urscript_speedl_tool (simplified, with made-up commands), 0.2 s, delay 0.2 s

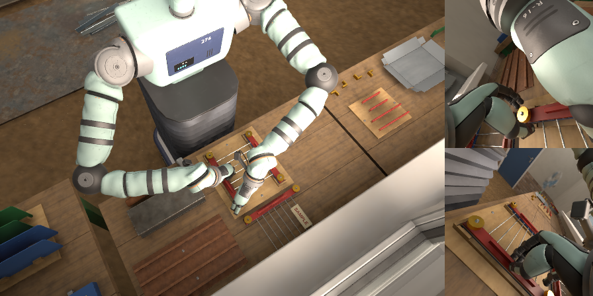R 6 969 347, 1 100 1, 86 -1 52, 1, tips 12 31 104, 19 44 105, 4 44 104. L 57 967 259, 0 100 0, 46 0 89, 38, tips 13 -14 104, 20 -65 105, 6 -65 106. Base. Camera 1001, 0 90 43, 100 0 0

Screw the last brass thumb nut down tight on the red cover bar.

right: speedl(in_tool([0.000, 0.000, 0.000, 0.00, 0.00, 0.00]), a=5)
right: rq_move(255)
right: set_thumb([0.000, 0.000, 0.000])
right: set_index([0.000, 0.000, 0.000])
right: set_middle([0.000, 0.000, 0.000])
left: speedl(in_tool([0.000, 0.000, 0.000, 0.00, 0.00, 0.00]), a=5)
left: rq_move(148)
left: set_thumb([0.001, -0.015, 0.000])
left: set_index([0.000, 0.011, 0.004])
left: set_middle([0.000, 0.020, 0.000])
set_base([0.000, 0.000, 0.00])
